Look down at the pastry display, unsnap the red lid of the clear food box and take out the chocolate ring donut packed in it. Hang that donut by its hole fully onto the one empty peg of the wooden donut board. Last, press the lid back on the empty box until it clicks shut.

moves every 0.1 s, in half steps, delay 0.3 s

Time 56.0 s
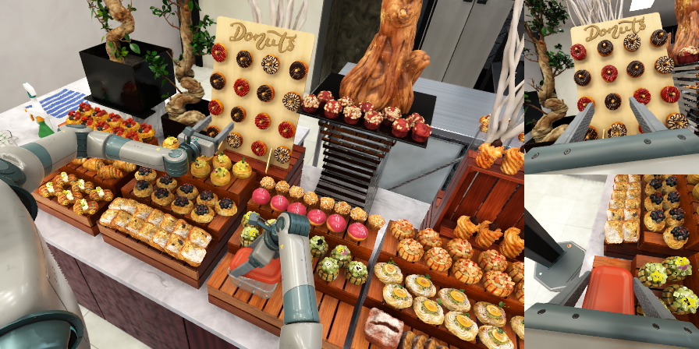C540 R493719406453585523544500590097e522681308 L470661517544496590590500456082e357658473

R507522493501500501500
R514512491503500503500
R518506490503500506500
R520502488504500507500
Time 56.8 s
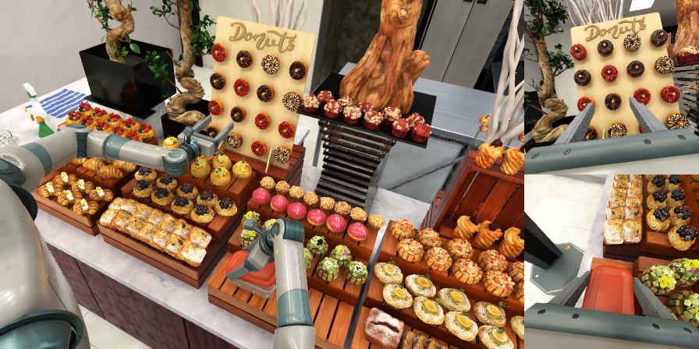C540 R491725407451584524544499590097e519684307 L470661517544496590590500456082e357658473

R510502493507500513500
R510504493507500513500
R507504493506500511500
R507506493506500511500
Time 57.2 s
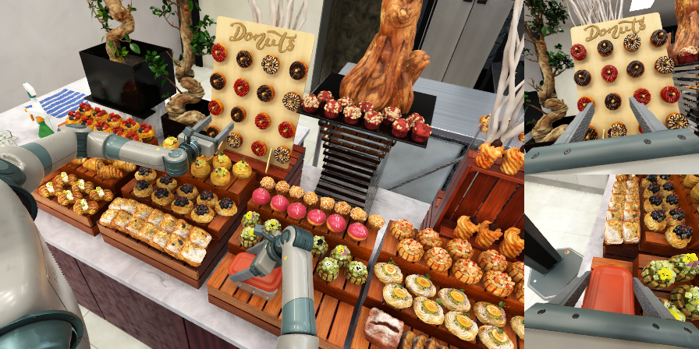C540 R493725406445579527544499590097e519686304 L470661517544496590590500456082e357658473

R506506494504500510500 L499496496
R504510496
R501508496501500504500
hold
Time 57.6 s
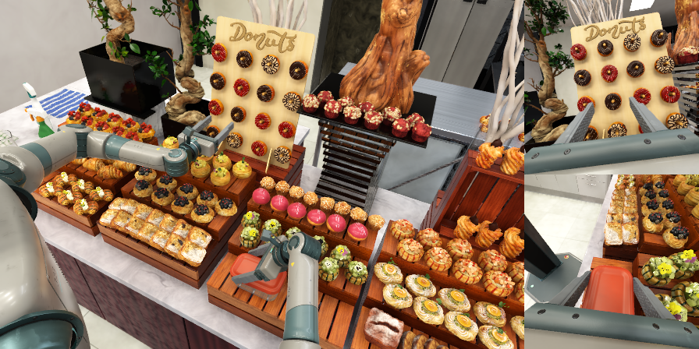C540 R494726405440574530544499590097e518687302 L470661517544496590590500456082e357658473

hold
hold
R500500497500500500513
R500498497
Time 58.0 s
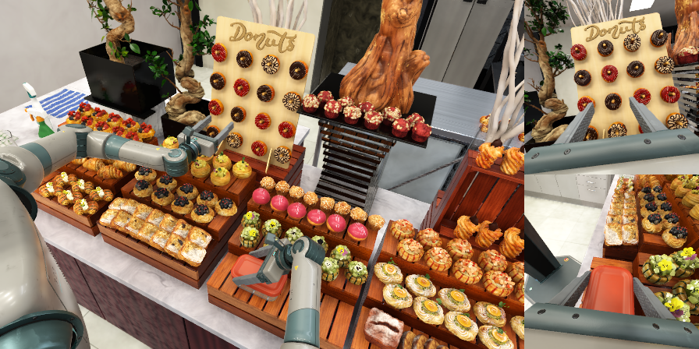C540 R495727405437572531544499590097e518688302 L470661517544496590590500456082e357658473

hold
R503496494
R520496486
R542496474
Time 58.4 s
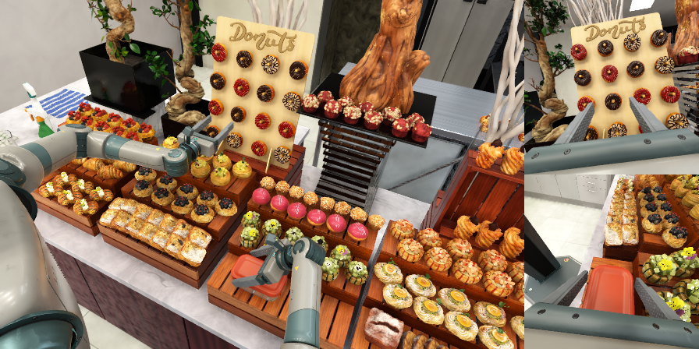C540 R495728405437571531544500590110e518688301 L470661517544496590590500456082e357658473

R559498468
R563498467501500501500
R548498474
hold
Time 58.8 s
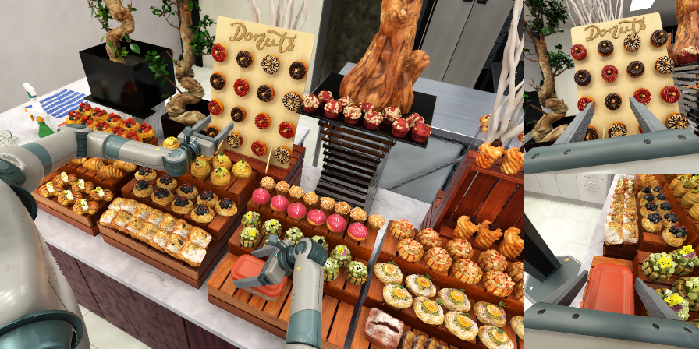C540 R497727404437571531544500590110e519688300 L470661517544496590590500456082e357658473

hold
hold
hold
R500498497500500500474
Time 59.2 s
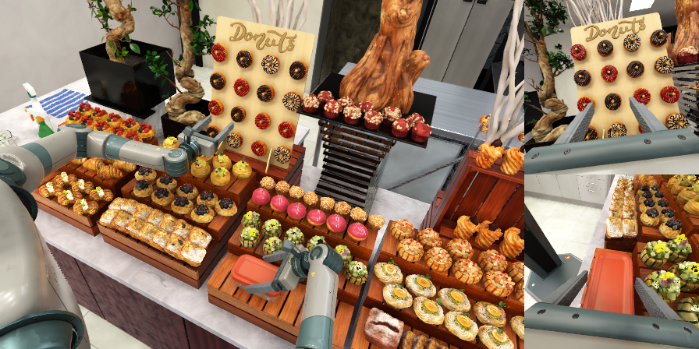C540 R506727400437571531544499590110e521686298 L470661517544496590590500456082e357658473

hold
hold
hold
hold
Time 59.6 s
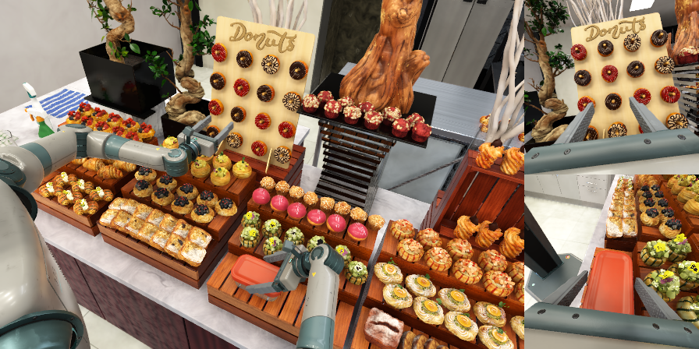C540 R506727400437571531544499590099e521686298 L470661517544496590590500456082e357658473

hold
R497502497
R497510497
R497518497
R500528497
R500532497
hold
R499524496
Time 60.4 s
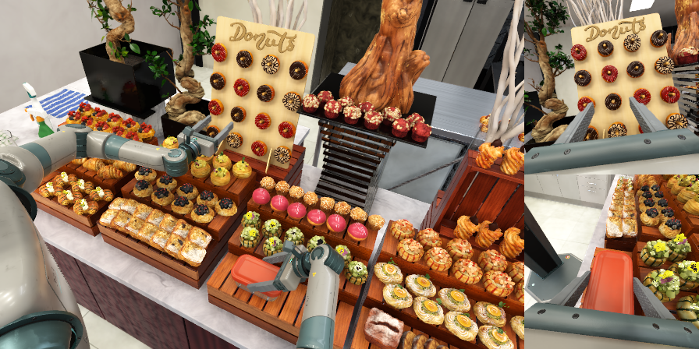C540 R506727400437571531544499590097e521685298 L470661516544496590590500456082e357658473

R499512496
R499502496
R497490497
R497484497
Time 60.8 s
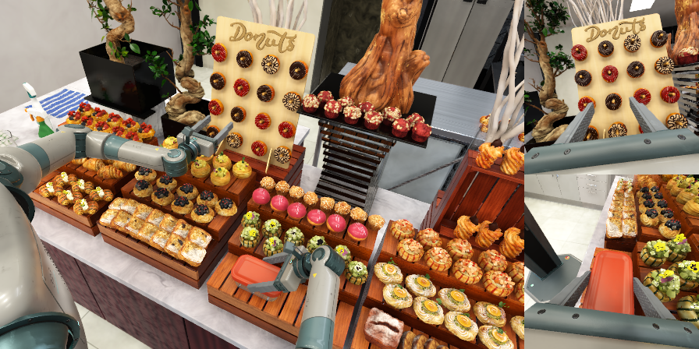C540 R506728400436570532544499590097e521686298 L469661516544496590590500456082e357658472

hold
hold
hold
hold
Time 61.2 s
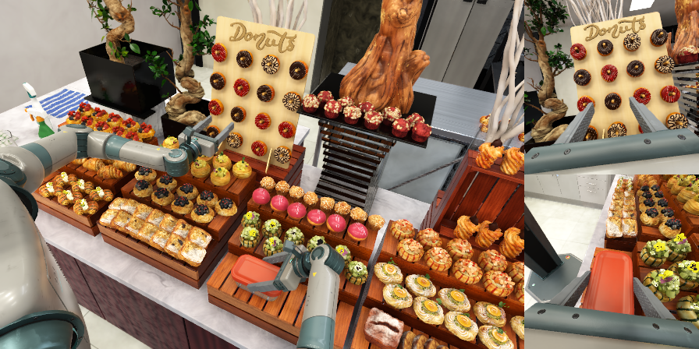C540 R506727400437571531544500590097e521686298 L470661517544496590590501456082e357658473

R500496497 L500498497
hold
hold
hold
R501498496
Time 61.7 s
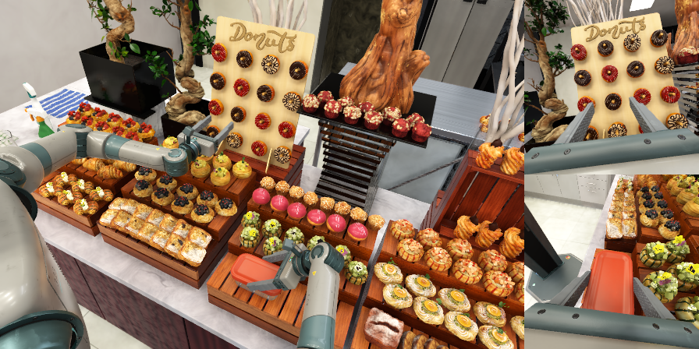C540 R506726400437571531544499590097e522685298 L470661517544496590590500456082e357658473

R501498496
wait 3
R490498502e492506511
R482500507
R477506509
R479508507
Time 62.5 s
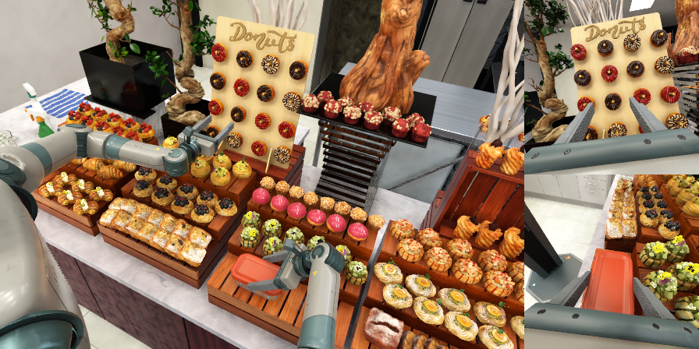C540 R506726400437571531544499590097e522685298 L470661517544496590590500456082e357658473

R486508503
R492504500500500500513
hold
hold
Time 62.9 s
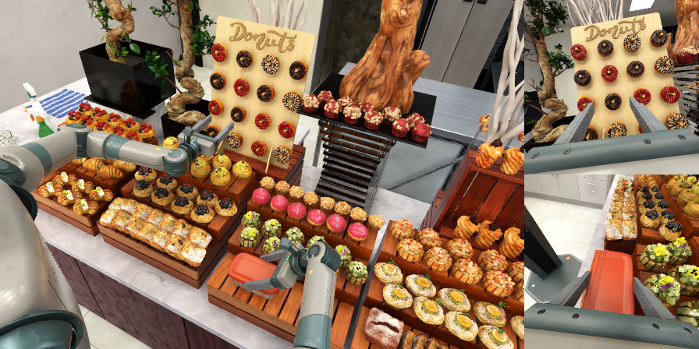C540 R503727401437571531544500590097e520686299 L470661517544496590590500456082e357658473

hold
R500494497
R500474497
R499448493
R491422480
